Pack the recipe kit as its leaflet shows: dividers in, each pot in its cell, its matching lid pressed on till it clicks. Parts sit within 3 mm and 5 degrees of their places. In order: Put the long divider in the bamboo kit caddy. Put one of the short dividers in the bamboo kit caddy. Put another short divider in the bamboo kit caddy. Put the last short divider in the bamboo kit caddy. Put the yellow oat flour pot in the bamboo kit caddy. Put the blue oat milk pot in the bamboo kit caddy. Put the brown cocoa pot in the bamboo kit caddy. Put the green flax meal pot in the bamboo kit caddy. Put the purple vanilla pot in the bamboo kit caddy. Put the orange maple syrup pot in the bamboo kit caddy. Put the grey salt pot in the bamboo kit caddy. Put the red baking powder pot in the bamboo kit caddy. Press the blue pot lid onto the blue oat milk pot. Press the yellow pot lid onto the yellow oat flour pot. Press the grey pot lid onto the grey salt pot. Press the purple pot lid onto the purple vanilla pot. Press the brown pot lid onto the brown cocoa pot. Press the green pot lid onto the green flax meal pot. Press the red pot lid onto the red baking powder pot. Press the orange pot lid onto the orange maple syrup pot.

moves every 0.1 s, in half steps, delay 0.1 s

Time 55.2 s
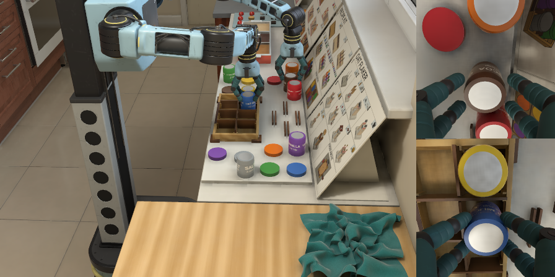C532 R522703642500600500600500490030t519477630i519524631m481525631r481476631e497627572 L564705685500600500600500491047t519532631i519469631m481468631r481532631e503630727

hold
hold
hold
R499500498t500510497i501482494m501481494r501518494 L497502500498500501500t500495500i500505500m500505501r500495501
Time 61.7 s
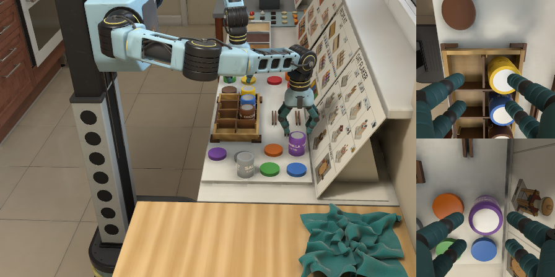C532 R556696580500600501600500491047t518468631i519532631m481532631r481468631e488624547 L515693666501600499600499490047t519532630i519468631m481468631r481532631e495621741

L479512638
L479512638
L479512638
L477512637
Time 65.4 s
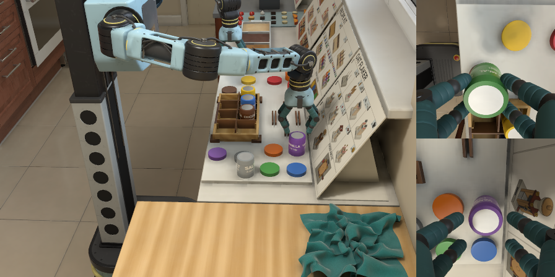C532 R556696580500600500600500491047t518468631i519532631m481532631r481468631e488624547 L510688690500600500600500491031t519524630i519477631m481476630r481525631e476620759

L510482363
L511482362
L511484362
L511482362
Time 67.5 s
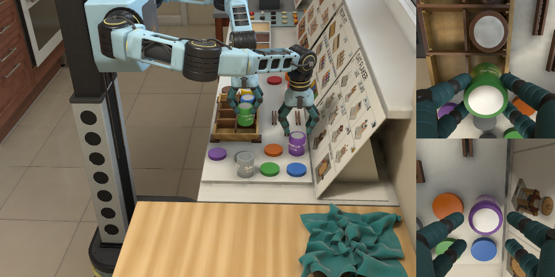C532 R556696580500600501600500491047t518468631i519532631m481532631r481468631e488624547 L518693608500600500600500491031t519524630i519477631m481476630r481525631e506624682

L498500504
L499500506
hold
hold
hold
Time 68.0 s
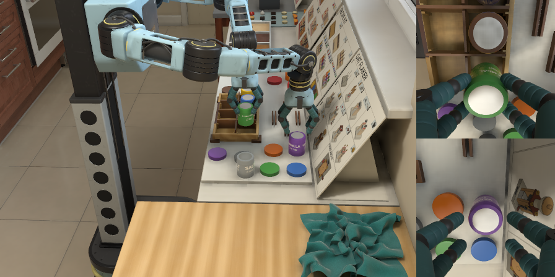C532 R556696580500600501600500491047t518468631i519532631m481532631r481468631e488624547 L518694608500600500600500491031t519524630i519477631m481476630r481525631e506624683

R498502504 L498514501500502500500
R501506507498500501500 L501530502
R501522507 L501546502
R499536506 L501554502
R497544502 L498548501
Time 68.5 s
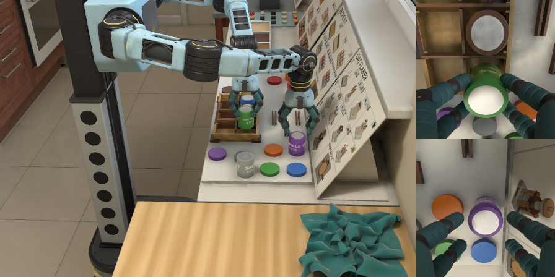C532 R556698580500600500600500491047t518468631i519532631m481532631r481468631e489625548 L519698608500600500600500490031t519524630i519477631m481476630r481525631e506626682

R497542502 L497536502
R498526501 L497520502
hold
hold
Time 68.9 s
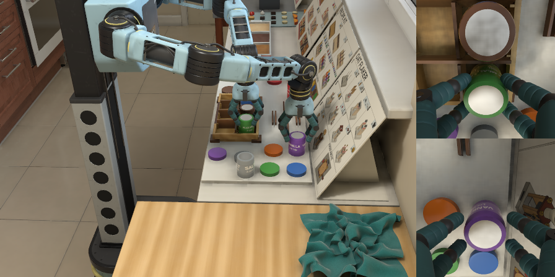C532 R556704580500600500600500491047t518468631i519532631m481532631r481468631e489628550 L519704608500600500600500490031t519524630i519476631m481476630r481525631e505629681

R498500501
hold
hold
R497502502t500505500i500495501m500495501r500505501 L498500501t500494499i501512497m501512497r501487497
R497504502500498500500 L498498501t500501500i500501500m500501500r500501500
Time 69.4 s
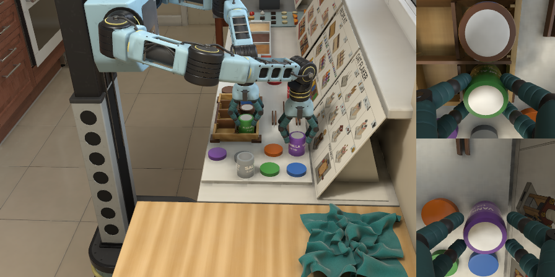C532 R556705580500600500600500491047t518468631i519532631m481532631r481469631e489629550 L519705608500600500600500490031t519524630i519476631m481476630r481525631e505630681

Rt500505500m500495500r500505500 Lt500502500i500498500m500498500r500502500
R498500501t500506500i500495500m500495500r500506500 L498496501t500504500i500496500m500496500r500504500
R498490501t500506500i500494500m500494500r500506500 L500488503t500505500i500494500m500495500r500505500
R497480502t500501500i500499500m500499500r500501500 L498472504t499506501i500493500m500494500r500505500
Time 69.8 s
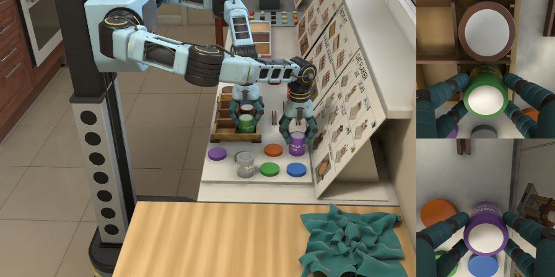C532 R556706581500600500600500492035t518475632i519526632m481527632r481474632e489629550 L519704608500600500600500490040t519528630i519472631m481471631r481529631e505629681

R492468506t500506498i500489497m500489497r500510497e499480496 L501448507t499503501i500496500m500497500r500503500
R484460512t500512495i500480493m500480493r500519493 L505426516r500501500
R476454518t500517494i500474490m500473490r500526490 L518418542
R470450526 L534424573
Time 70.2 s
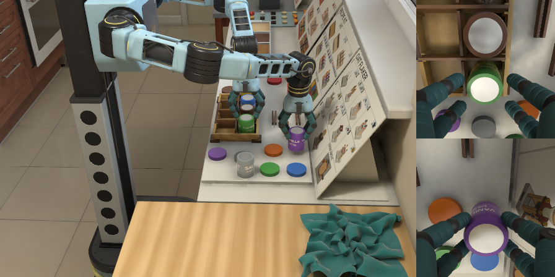C532 R555701581500600500600500491032t518476630i519525631m481525631r481476631e489626549 L520696609500600500600500490047t518531631i519468631m481469631r481532631e506626683

R458450538t500515495m500475491r500524491 L547448600
R447454549 L557474618
R436462555 L560496626
R431468558 L562508629
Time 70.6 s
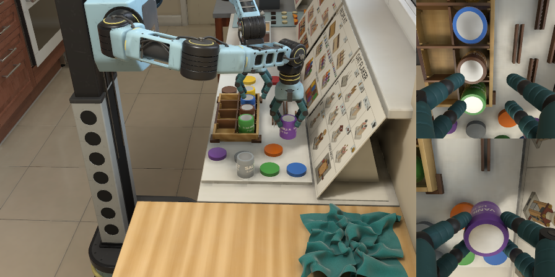C532 R548693587500600500600500491031t519477630i519524631m481525631r481476631e487622545 L527688625500600499600500490047t518531631i519468631m481469631r481532631e509620696

R430472560 L562512629
R428476561 L562512629
R428478561 L561512627
R428478564 L561514627
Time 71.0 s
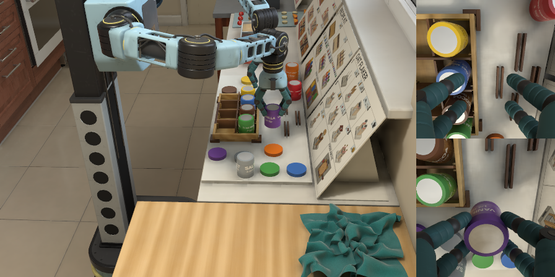C532 R536688598501600500600499492031t519477630i519524631m481525631r481476631e485620542 L539690648500600499600500490047t518531631i519468631m481469631r481532631e507621717

R427478562e506480511 L561514627
R427478562e507478512 L561514627e475506560
R428480561 L561512627e479504552
R428478561 L561510627
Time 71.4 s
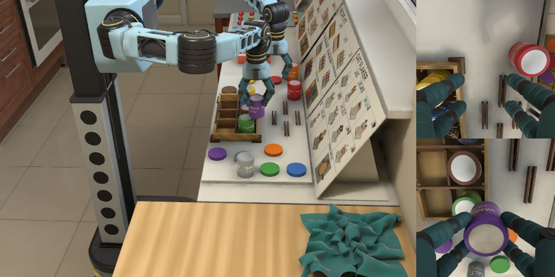C532 R524685609501600500600499491031t519477630i519524631m481525631r481476631e486616544 L550692669500600499600500490047t518531631i519468631m481469631r481532631e503622728

R428482561 L560514626
R428486561 L562512624
R431500558 L562512624
R433516554 L560512623
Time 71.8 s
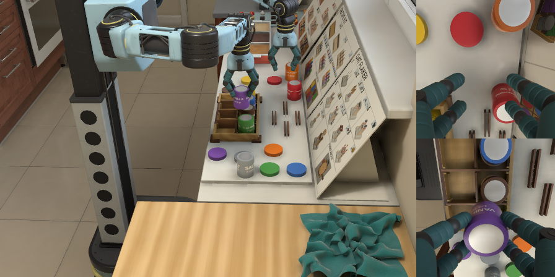C532 R513683619500600500600500491031t519477630i519524631m481525631r481476631e488615548 L561694690499600499600500490047t518531631i519468631m481469631r481532631e500623734

R443530547 L553512611
R451540538 L544508592
R467548526e513520523 L528504559
R477552516e510522520
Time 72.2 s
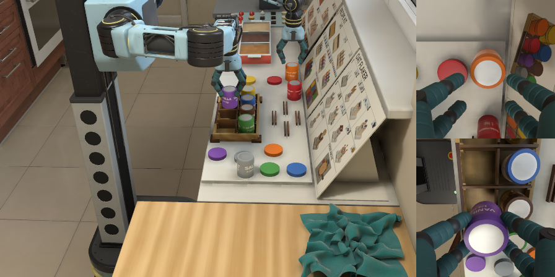C532 R505689626500600499600500491031t519477630i519524631m481525631r481476631e491618552 L569696707499600499600501490047t518531631i519468631m481469631r481532631e499625735

R488538507e506514511
hold
hold
R497502500
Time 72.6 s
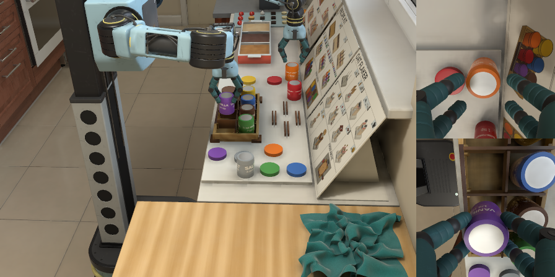C532 R503694627500600500600500491031t519477630i519524631m481525631r481476631e492620554 L569696708500600500600500490047t518531631i519468631m481469631r481532631e499625735

hold
Rt499514496i501476491m501475490r501524491
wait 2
R496498495 L496498495
hold
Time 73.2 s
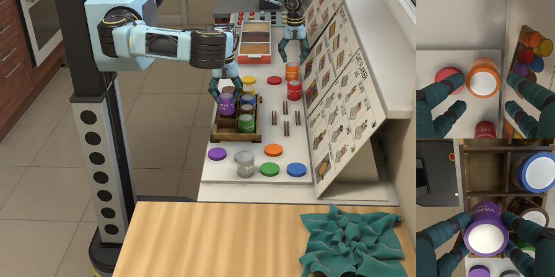C532 R503694627500600500600500491031t519477630i519524631m481525631r481476631e492620554 L569696708500600500600500490047t518531631i519468631m481469631r481532631e499625735

hold
L498496497
R499500498
hold
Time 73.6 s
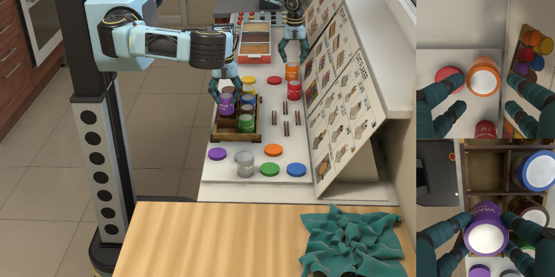C532 R503694627500600500600500492031t519477630i519524631m481525631r481476631e492620554 L569696707500600500600500490047t518531631i519468631m481469631r481532631e499625735

hold
R499514498 L494502502
R499530498502502499500 L492508503502498499500
R499546498i501476491m501475491r501524491 L492522503
R499554498i501476491m501475491r501524491 L494536502
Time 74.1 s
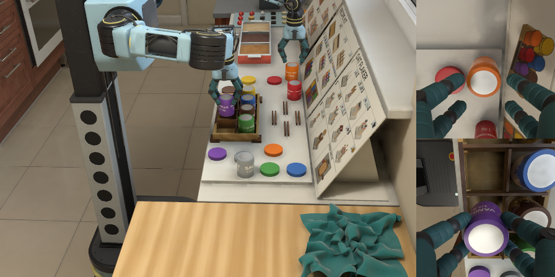C532 R503697627500600500600500491031t519477630i519524631m481525631r481476631e492622554 L569697708500600500600500491047t518531631i519468631m481469631r481532631e499625735

R498548497i501476491m501475491r501524491 L497544500500500500500
R499536498i501476491m501475491r501524491 L497540500
R497520500i501476491m501475491r501524491 L496528498
R497510500i501476491m501475491r501524491
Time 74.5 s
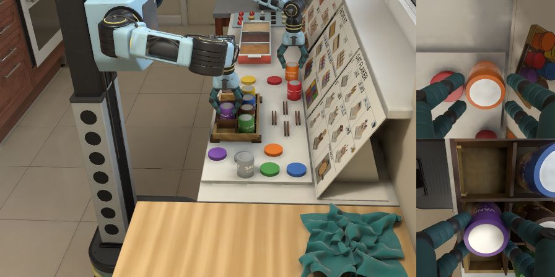C532 R503704627500600500600500491031t519477630i519524631m481525631r481476631e492625554 L569703708500600500600500491047t518531631i519468631m481469631r481532631e499628734

Ri501476491m501475491r501524491
R498504497500500500500i501476491m501475491r501524491
Ri501476491m501475491r501524491 L499498498
Ri501476491m501475491r501524491
Rt500507498i501488496m501487496r501512496 L499498498t500495500i500505500m500504500r500495500
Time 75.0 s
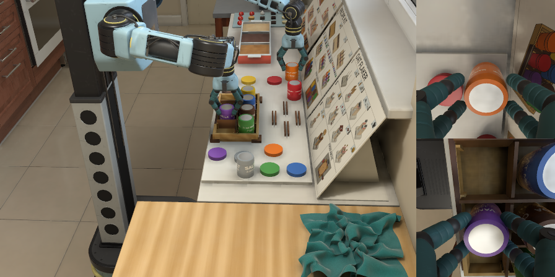C532 R503705627500600500600500491031t519477630i519524631m481525631r481476631e492626555 L568705708500600500600500491047t518531631i519468631m481469631r481532631e499628734

R498500497t500501500i500501500m500501500r500501500 L499502498
Rt500498500i500502500m500502500r500498500 Lt500495500i500505500m500504500r500495500
R499498498t500496500i500503500m500504500r500496500 L499502498t500495500i500505500m500504500r500495500
R499492498t500493500i500505500m500505500r500494500 L499492498t500495500i500505500m500504500r500495500
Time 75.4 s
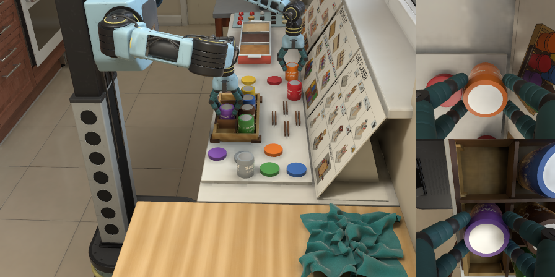C532 R503705627500600500600500491036t519474630i519527631m481528631r481473631e492626555 L569706708500600500600500491036t518526631i519473631m481472631r481527631e500629734

R497482500t500493500i500506500m500506500r500494500 L498480497t500500499i500499500m500499500r500495500
R498460497500496500500t500496500i500504500m500503500r500496500 L484464489t500496499i500506499m500506499r500494499
R498436494500488500500m500501500r500498500e498462491 L466450476t500490497i500516496m500516496r500486496
R500428474500478500500 L440444458t500488497i500520494m500520495r500484495e478464537
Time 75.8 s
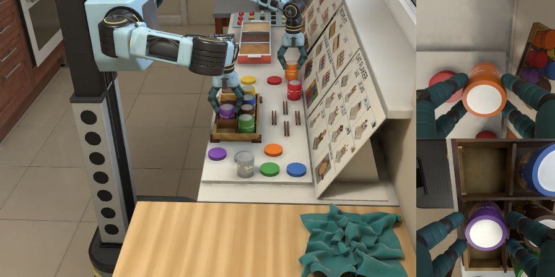C532 R503699626500600500600500493047t519468630i519532631m481532631r481468631e492623554 L567701707500600500600500491033t518524631i519474631m481474631r481524631e498626736

R506436442500468500500 L415444437t500487496i500521493m500520494r500481493
R513458409500460500500 L397450423t500486495i500522492m500521493r500479492
R516482384500456500500 L387456413t500484495i500524491m500523492r500476491
R519500371498454501500 L384460410t500485495r500477491
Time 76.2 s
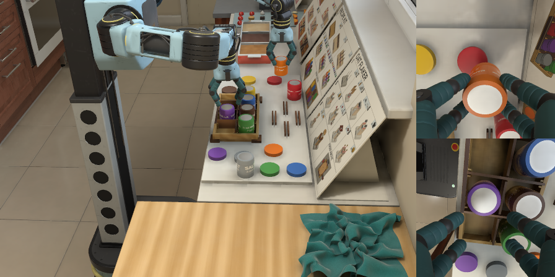C532 R505691617501600501599499510047t519468630i519532631m481532631r481468631e488617546 L555694697501600500600499491031t519523630i519475631m481475631r481524631e495622742

R521510367498454501500 L383462411
R521512367497454500500 L381464413
R521512367497454500500 L381464413
R520512366497454500500 L381464413
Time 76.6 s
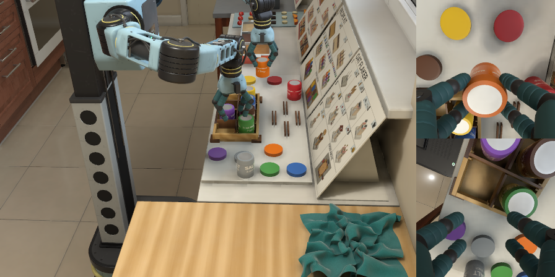C532 R509693593500600501592499539047t519468630i519532631m481532631r481468631e471618528 L533687681501600501600499491031t519523630i519475631m481475631r481523631e493619745

R520512366497452500500 L381464413e519482475
R520514366497452500500 L384482413e527486463
R521514367497454500500 L388508418
R518512374497456500500 L406540431
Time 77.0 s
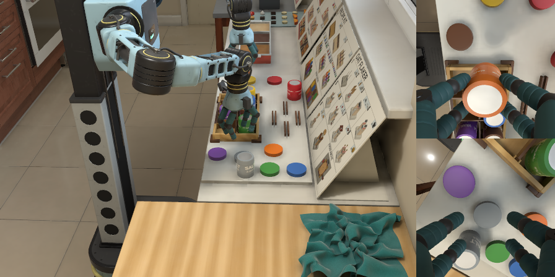C532 R512695571500600501578499562047t519468630i519532631m481532631r481468631e458619520 L515684667501600501600499491031t519523630i519475631m481475631r481523631e496617740

R517510388500462500500 L436562454
R512508415500470500500 L463562475
R506504449 L483542491
R501500479497492500500
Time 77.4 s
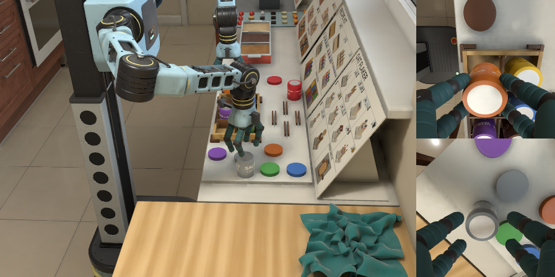C532 R515696555500600502565499576047t519468630i519532631m481532631r481468631e451620518 L507693660500600501600500491031t519523630i519475631m481475631r481523631e500621735

hold
Lm500524491
R498500501
hold
hold
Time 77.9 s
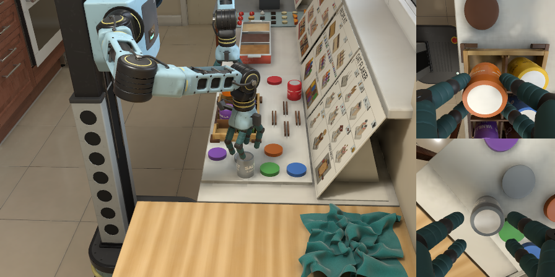C532 R515696555500600500565500576047t519468630i519532631m481532631r481468631e451620518 L506694660500600500600500491031t519523630i519475631m481475631r481523631e500622735

R500500503 L500500503
L501500504
R498498504
R498498504
hold
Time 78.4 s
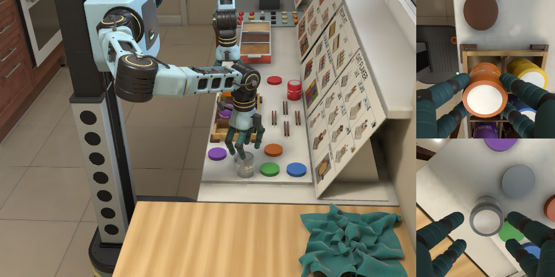C532 R515696555500600500565500576047t519468630i519532631m481532631r481468631e451620518 L507694661500600500600500491031t519523630i519475631m481475631r481523631e500622735

hold
hold
R500520503 L497512500
R500538503e515502503 L496528498t499486496i501525490m501524491r501477491
R500548503 L496544498499500498500
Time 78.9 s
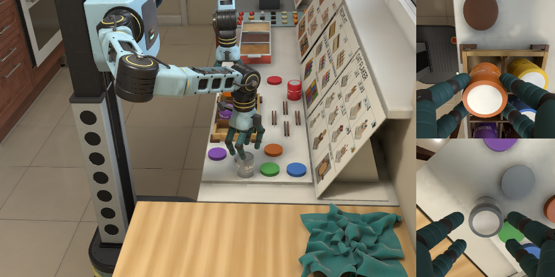C532 R515698555500600500565500576047t519468630i519532631m481532631r481468631e452620518 L506695661500600500600500491031t519523630i519475631m481475631r481523631e500622735

R500542503 L498552501
R497528502 L497548502
R497514502499500498500 L497536502
L498520501
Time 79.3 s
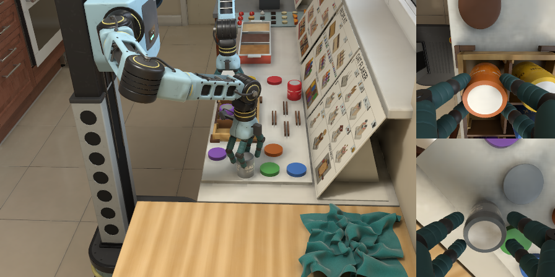C532 R515705555500600500565500576047t519468630i519532631m481532631r481468631e454621519 L506704661501600500600499491031t519523630i519476631m481475631r481523631e500626734

R498498501 L498508501
Li501524491m501523491r501477491
hold
hold
hold
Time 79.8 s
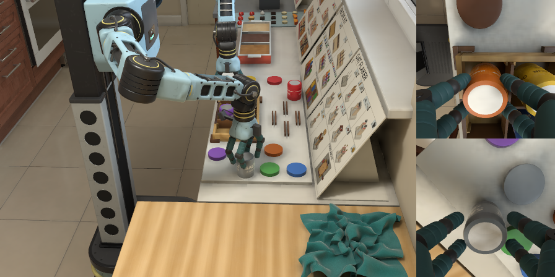C532 R515705555500600500565500576047t519468630i519532631m481532631r481468631e454621519 L506704661501600500600499491031t519523631i519476631m481475630r481524631e500627733

hold
hold
R498496501
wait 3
R498502501t500504500i500495500m500495500r500505500 L498500501t500489497i501518494m501518494r501482494
R498506501 L498498501t500496499i500506498m500506498r500494498
Rt500504500 Lt500501500i500499500m500499500r500501500
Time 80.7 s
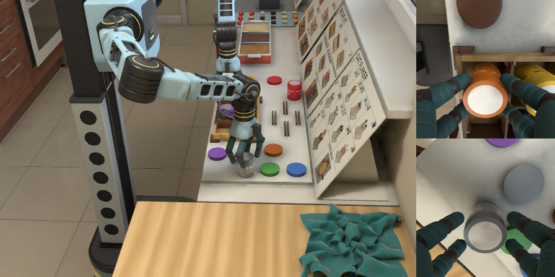C532 R515705555500600500565500576046t519469631i519531631m481531631r481469631e454621519 L506704661501600500600499491031t519523631i519476631m481475630r481524631e500627733

R498500501t500504500i500495500m500495500r500505500 L498496501t500503500i500497500m500497500r500503500
R497488502t500504500i500495500m500495500r500505500 L498486501t500505500i500496500m500496500r500505500
R496474508500504500500t500504500r500499500 L498472501t500507500i500494500m500494500r500507500
R491460530500516500500t500502500i500495499m500495499r500505499 L500448503m500494500e499468506
